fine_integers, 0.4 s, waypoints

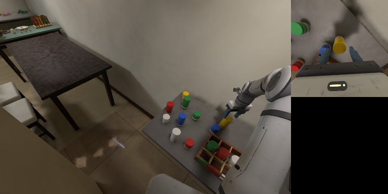R 652 -103 133, 0 1 -100, 45 -89 -1, 65. Base. Camera -3 184 773, 64 30 -71, 42 -91 0
65189,-10298,13250,-30496,-7262,-66,6450,0,0,0

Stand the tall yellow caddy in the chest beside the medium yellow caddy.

65016,-10258,8067,-30535,-7280,-75,6450,1,0,-1
